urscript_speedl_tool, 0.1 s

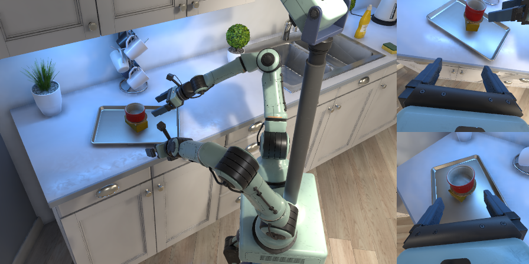R -142 950 1251, -81 58 6, 7 -1 100, 94. L -105 946 982, -40 64 65, 85 0 52, 94. Camera 1070, 3 66 75, 100 -4 0

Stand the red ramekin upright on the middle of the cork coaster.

speedl(in_tool([-0.001, 0.002, -0.045, 0.00, 0.00, 0.00]), a=5) # right
rq_move(0) # right
speedl(in_tool([0.000, 0.001, 0.000, 0.00, 0.00, 0.00]), a=5) # left
rq_move(0) # left
